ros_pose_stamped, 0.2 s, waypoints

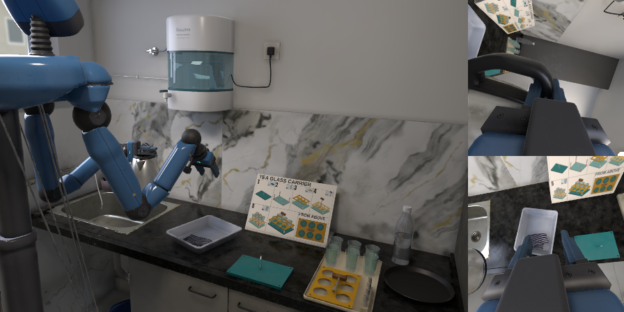R 573 -238 378, 61 19 -77, 30 -96 0, 60. L 518 77 422, 58 -81 0, 4 3 100, 23. Base. Camera -464 -1306 810, 72 65 -23, 67 -74 2
right_pose: {position: {x: 0.5728, y: -0.2380, z: 0.3779}, orientation: {x: -0.930, y: -0.141, z: -0.337, w: 0.050}}
right_gripper: {position: 0.0601}
left_pose: {position: {x: 0.5177, y: 0.0772, z: 0.4216}, orientation: {x: 0.668, y: 0.231, z: 0.201, w: 0.679}}
left_gripper: {position: 0.0232}
base: {forward: 0.0000, left: 0.0000, turn_left: 0.000}

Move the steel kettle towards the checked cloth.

right_pose: {position: {x: 0.5725, y: -0.2357, z: 0.3786}, orientation: {x: -0.930, y: -0.141, z: -0.337, w: 0.050}}
left_pose: {position: {x: 0.5173, y: 0.0796, z: 0.4225}, orientation: {x: 0.665, y: 0.235, z: 0.197, w: 0.681}}
left_gripper: {position: 0.0000}
base: {forward: 0.0000, left: -0.0001, turn_left: 0.000}
